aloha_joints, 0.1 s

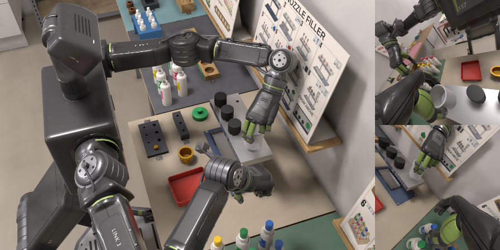R joints 117 86 -103 130 -95 66 -153, 391 -297 256, -1 0 -100, 94 35 -1, 45, tips 15 17 124, 24 77 125, 7 77 125, -10 40 65, -21 39 59. L joints 95 -10 -83 34 125 -99 -91, 485 -100 254, 0 0 -100, 77 64 0, 53, tips 14 -12 124, 24 -80 125, 6 -80 125, -10 -43 56, -22 -42 51. Torso joints 389. Base. Camera 126 -814 1151, 15 66 -74, 96 -27 -5
[1.654, -0.171, -1.456, 0.587, 2.185, -1.732, -1.587, 0.55, 0.014, -0.012, 0.124, 0.024, -0.080, 0.125, 0.006, -0.080, 0.125, -0.010, -0.043, 0.056, -0.022, -0.042, 0.051, 2.049, 1.498, -1.803, 2.275, -1.664, 1.155, -2.672, 0.47, 0.015, 0.017, 0.124, 0.024, 0.077, 0.125, 0.007, 0.077, 0.125, -0.010, 0.040, 0.065, -0.021, 0.039, 0.059, 0.389, 0.000, 0.000, 0.000]

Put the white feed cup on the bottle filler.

[1.638, -0.013, -1.447, 0.875, 2.158, -1.503, -1.250, 0.66, 0.015, -0.007, 0.124, 0.024, -0.087, 0.125, 0.006, -0.086, 0.125, -0.010, -0.041, 0.058, -0.021, -0.040, 0.053, 2.049, 1.496, -1.802, 2.274, -1.663, 1.157, -2.671, 0.47, 0.015, 0.017, 0.124, 0.024, 0.077, 0.125, 0.007, 0.077, 0.125, -0.010, 0.040, 0.066, -0.021, 0.039, 0.059, 0.389, 0.000, 0.000, 0.000]
